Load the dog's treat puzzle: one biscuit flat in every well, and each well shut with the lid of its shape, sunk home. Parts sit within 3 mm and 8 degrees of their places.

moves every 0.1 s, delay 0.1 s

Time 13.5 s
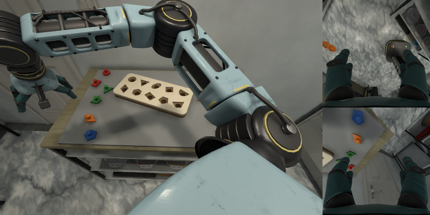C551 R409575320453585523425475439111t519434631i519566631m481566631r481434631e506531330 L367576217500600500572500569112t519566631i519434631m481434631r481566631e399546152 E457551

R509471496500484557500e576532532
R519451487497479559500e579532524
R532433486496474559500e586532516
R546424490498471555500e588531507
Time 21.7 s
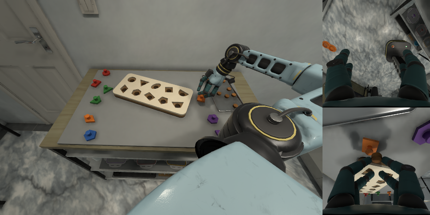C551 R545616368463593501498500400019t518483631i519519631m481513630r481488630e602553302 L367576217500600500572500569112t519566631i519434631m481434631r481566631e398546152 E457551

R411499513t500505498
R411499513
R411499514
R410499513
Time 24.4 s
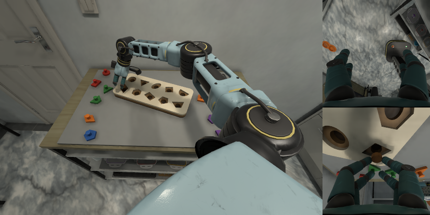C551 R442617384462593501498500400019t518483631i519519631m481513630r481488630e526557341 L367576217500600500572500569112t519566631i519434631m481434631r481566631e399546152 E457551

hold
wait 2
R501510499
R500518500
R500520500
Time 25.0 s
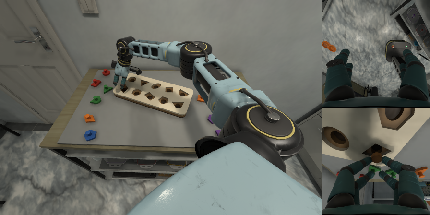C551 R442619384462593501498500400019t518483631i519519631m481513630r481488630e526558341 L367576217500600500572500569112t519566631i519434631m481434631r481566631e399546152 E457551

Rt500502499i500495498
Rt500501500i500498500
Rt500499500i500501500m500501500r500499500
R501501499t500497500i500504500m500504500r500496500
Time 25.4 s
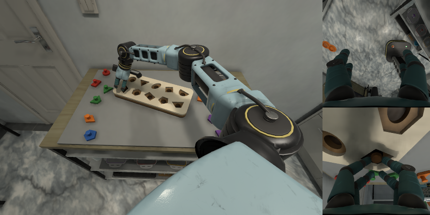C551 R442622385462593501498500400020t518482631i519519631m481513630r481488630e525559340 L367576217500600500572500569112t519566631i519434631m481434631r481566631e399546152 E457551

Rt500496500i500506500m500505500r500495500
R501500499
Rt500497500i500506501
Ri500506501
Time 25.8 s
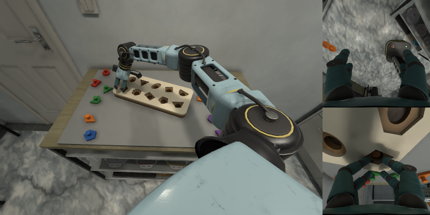C551 R442623385462593501498500400024t518480631i519520630m481518630r481484630e525559340 L367576217500600500572500569112t519566631i519434631m481434631r481566631e399546152 E457551

R500498499i500507501
R500494499t500498500i500508501
R503488498500499500500t500496500i500509501m500502500r500497500
R516482495500496501500i500509501m500504501r500495501
R534481492500491501500t500498500i500503501
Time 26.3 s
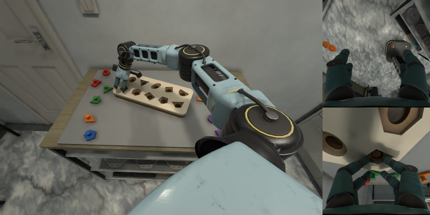C551 R442621384462593501498500400034t518476631i519526631m481519630r481482630e527558341 L367576217500600500572500569112t519566631i519434631m481434631r481566631e399546152 E457551

R557485488500486502500t500501500i500496500m500503501r500496501
R575490485499481502500
R586495482499478502500
R591497481498476502500m500501500
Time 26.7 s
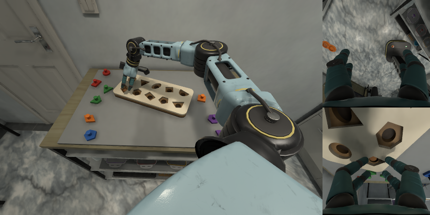C551 R458617381461592496512501401032t518476631i519525631m481522631r481478631e547557342 L367576217500600500572500569112t519566631i519434631m481434631r481566631e399547152 E457551

R592499480498475502500i500498500
R593499480498475502500
R593499480498475502500
R594500480498475502500
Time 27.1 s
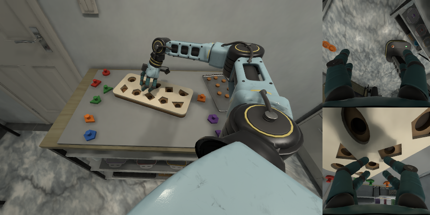C551 R482616376461591487533501406030t518477631i519523631m481523631r481477631e564556338 L367576217500600500572500569112t519566631i519434631m481434631r481566631e399546152 E457551

R594499480498475502500
R594499480498475501500
R594499480498475501500
R594500481498475501500
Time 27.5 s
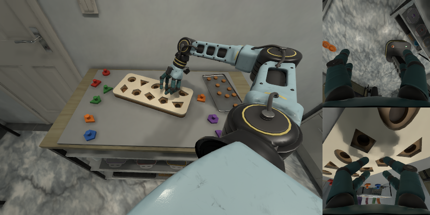C551 R509616371463590477555501417030t518477631i519523631m481523631r481477631e581554328 L367576217500600500572500569112t519566631i519434631m481434631r481566631e398546152 E457551

R594500481497476501500e530495469 Le499499501
R594499481497476501500e526496471
R594499481497476501500e523498473
R594499480497475501500
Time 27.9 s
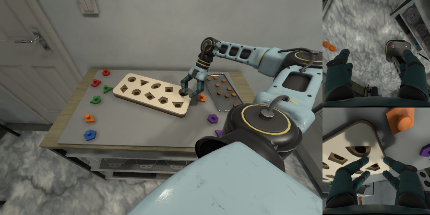C551 R541616365470589466576501435030t518477631i519523631m481523631r481477631e593552316 L367576217500600500572500569112t519566631i519434631m481434631r481566631e398546152 E457551

R594500480497475501500
R593500481497475500500
R593500481497475500500
R590500482498476500500
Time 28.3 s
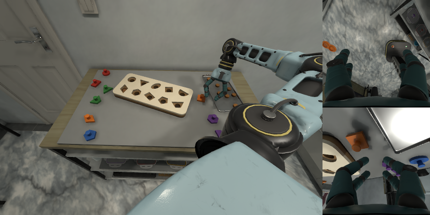C551 R566616360477588458589501454030t518477631i519523631m481523631r481477631e597551311 L367576217500600500572500569112t519566631i519434631m481434631r481566631e398546152 E457551

R579502484498479500500
R564504487498483500500e503501494
R542504491e501502498
R523503495499494499500
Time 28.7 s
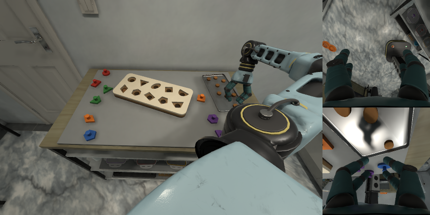C551 R592617355487587452597501476030t518477631i519523631m481523631r481477631e599550308 L366576217500600500572500569112t519566631i519434631m481434631r481566631e398546152 E457551

R510501497
hold
hold
hold
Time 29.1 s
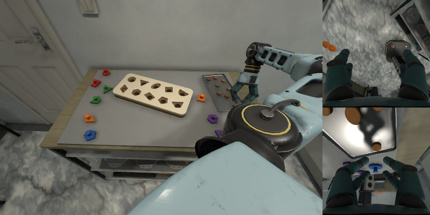C551 R596618355490587451598500479030t518477631i519523631m481523631r481477631e599550308 L367576217500600500572500569112t519566631i519434631m481434631r481566631e398546152 E457551

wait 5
R500510498
R500520497
R500527497
R500527498
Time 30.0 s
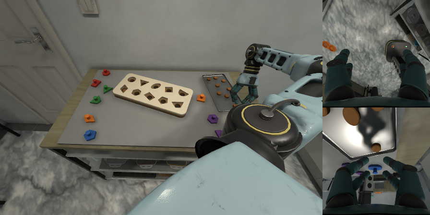C551 R596620354490586451598500480030t518477631i519523631m481523631r481477631e599551308 L367576217500600500572500569112t519566631i519434631m481434631r481566631e398546152 E457551

R501520498
R500512499t500505500i500494500m500495500r500504500
R501506499
Rt500505500i500494500r500504500
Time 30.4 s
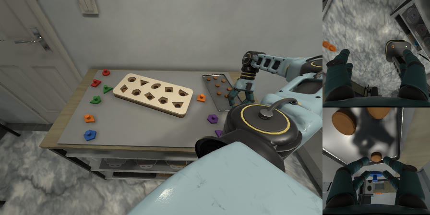C551 R596627354489586451598500479025t518479631i519521631m481521631r481479631e597551310 L366576217500600500572500569112t519566631i519434631m481434631r481566631e398546152 E457551

Rt500505500i500496500m500495500r500504500
R500501499t500501500i500499499m500499500r500502500
Rt500503499i500494498m500496499r500504499
R500499499t500504498i500492497m500495498r500504498
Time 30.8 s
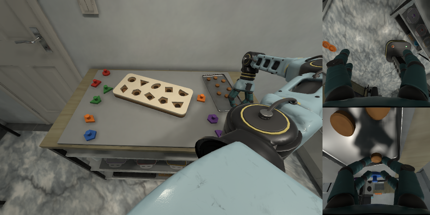C551 R596628354490587451598500479021t518482631i519519631m481517631r481483631e598552310 L367576217500600500572500569112t519566631i519434631m481434631r481566631e398546152 E457551

R499489500t500505498i500491497m500494498r500505498
R494477501500502500500i500491498
R478466506500507500500t500503499i500493498m500499500r500501500
R459462512500514500500i500494499
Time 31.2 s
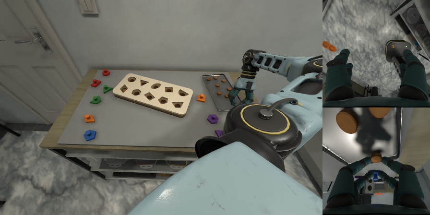C551 R595624354489587451598500479019t518483631i519518631m481512629r481487629e598551309 L366576217500600500572500569112t519566631i519434631m481434631r481566631e398546152 E457551

R439469519500521500500m500501501r500499501e496502508
R426481524500525500500t500504499i500493498m500501500e492506514
R418491527500528501500i500492498m500500499r500501500
R415496528499529501500t500505499m500499500
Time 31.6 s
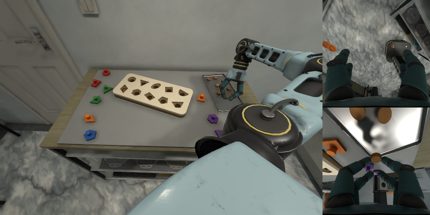C551 R575616361479587456590500456019t518482631i519518631m481512629r481486630e597551312 L367576217500600500572500569112t519566631i519434631m481434631r481566631e398546152 E457551

R414497528499530501500m500499500
R413498528500530501500
R413498528500530501500
R413499529501531501500
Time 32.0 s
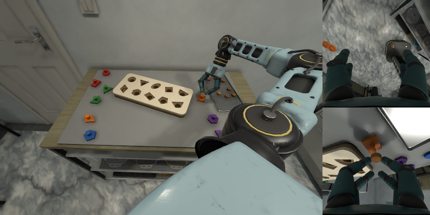C551 R549615370467587464573499431019t518482631i519518631m481512629r481487629e591553319 L367576217500600500572500569112t519566631i519434631m481434631r481566631e398546152 E457551

R413499529500531501500
R413499529501531501500
R413499529501531501500
R413498529501530501500
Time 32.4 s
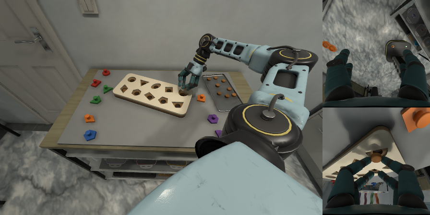C551 R526615378458587474551499414019t518483631i519518631m481511629r481487629e585554325 L367576217500600500572500569112t519566631i519434631m481434631r481566631e398546152 E457551

R414498529501530501500
R414498530501530502500e456504528
R414499530501531501500e451502526
R414498530501531501500e445500525
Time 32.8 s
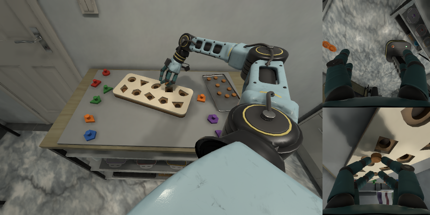C551 R500615387452587488523499403019t518483631i519518631m481511629r481487629e574556333 L367576217500600500572500569112t519566631i519434631m481434631r481566631e398546152 E457551

R415498530501531501500
R415498530502530501500
R416499529502530501500
R419500528502529501500
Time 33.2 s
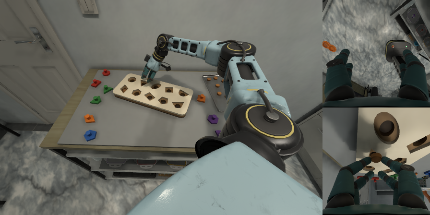C551 R471616398451587505488499401019t518483631i519518631m481511629r481487629e551556341 L367576217500600500572500569112t519566631i519434631m481434631r481566631e399547152 E457551

R430503524502526501500
R444505519502521500500
R464504512
hold
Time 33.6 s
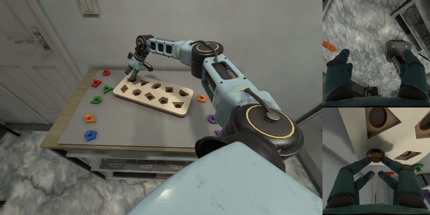C551 R454617404453587515467499405019t518483631i519518631m481511629r481487629e535557342 L367577217500600500572500569112t519566631i519434631m481434631r481566631e399547152 E457551

hold
Rt500504499i500493498m500501500r500499500
R501500500501501501500t500503499
hold
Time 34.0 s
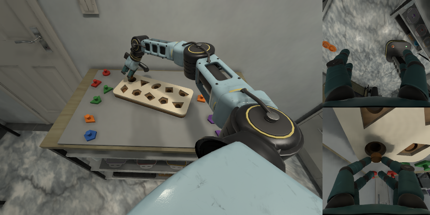C551 R450617406454587518464500407019t518482631i519518631m481512629r481487629e529558341 L367576217500600500572500569112t519566631i519434631m481434631r481566631e399547152 E457551

Rm500501500
hold
R501501499
R501507499
R502513500
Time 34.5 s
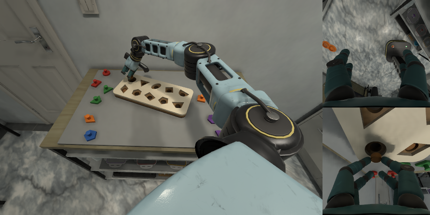C551 R450618406453586519463500407019t518482631i519518631m481513629r481487629e530558341 L367576217500600500572500569112t519566631i519434631m481434631r481566631e399547152 E457551

R502514500
R502510500t500503499i500495498
Rt500501500i500498500
R501501499500500500500t500499500i500501500m500501500r500499500
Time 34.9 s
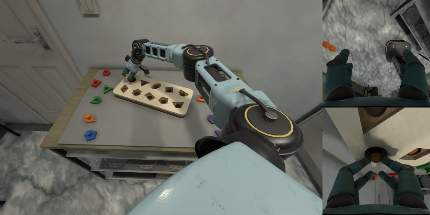C551 R451621406453586519463500407020t518482631i519518631m481513629r481487629e529560341 L367576217500600500572500569112t519566631i519434631m481434631r481566631e399547152 E457551

Rt500497500i500503500m500503500r500496500
R501500499t500496500i500504500m500504500
hold
Rm500504501r500497501
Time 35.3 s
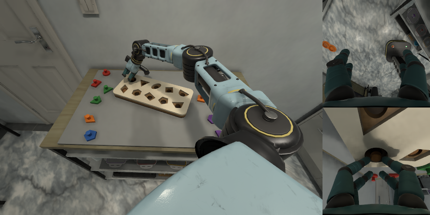C551 R451622406453586519463500407025t518479631i519520632m481515629r481484629e528560341 L367576217500600500572500569112t519566631i519434631m481434631r481566631e399547152 E457551

Ri500502500
R501499499
R501494499i500503500
R504488498t500497500i500504500m500502500r500498500
R518484496m500502500
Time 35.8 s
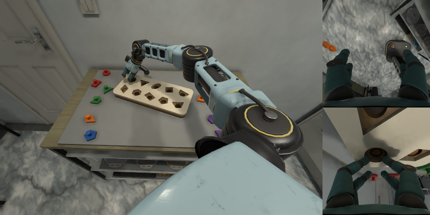C551 R451622406453587519463500407027t518478631i519522631m481519630r481481630e528560341 L367576217500600500572500569112t519566631i519434631m481434631r481566631e399547152 E457551

R536483492499500499500t500499500i500501500m500503500r500497500
R558488487i500499500
R574493483499500498500t500501500m500502501r500498501
R585497480498500498500m500502501r500498501
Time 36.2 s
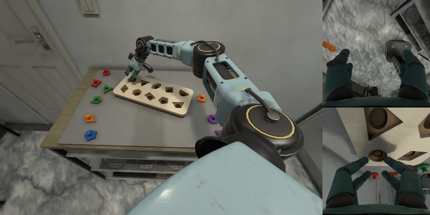C551 R461617404454587519463501407031t518476631i519524631m481521630r481479630e545556342 L367577217500600500572500569112t519566631i519434631m481434631r481566631e399547152 E457551

R590499478498500497500
R591499478
R591499478498499497500
R591500478
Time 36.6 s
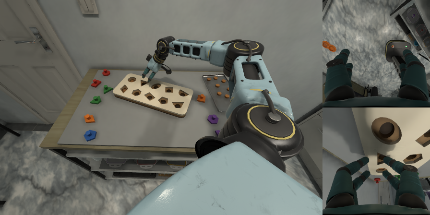C551 R484617399456588519462501407030t518477631i519523631m481523631r481477631e564555338 L367576217500600500572500569112t519566631i519434631m481434631r481566631e399547152 E457551

R591500478498499497500
R591500478
R591500478498500497500e549501455 Le499499501
R591500478498500497500e544503453
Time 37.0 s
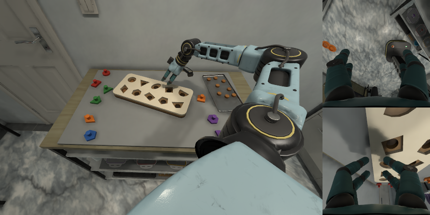C551 R511617393458589518463501407030t518477631i519523631m481523631r481477631e583554326 L367576217500600500572500569112t519566631i519434631m481434631r481566631e398546152 E457551

R591500478498500497500e539505452
R591500478e533504453
R591500479498500497500e528504454
R591500479
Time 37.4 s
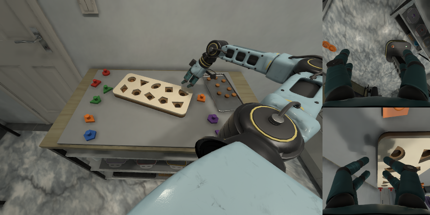C551 R538616387461590517463501407030t518477631i519523631m481523631r481477631e596554312 L367576217500600500572500569112t519566631i519434631m481434631r481566631e398546152 E457551

R591501479498500497500
R591501479498500497500
R589501479e511503471
R577503481499500498500
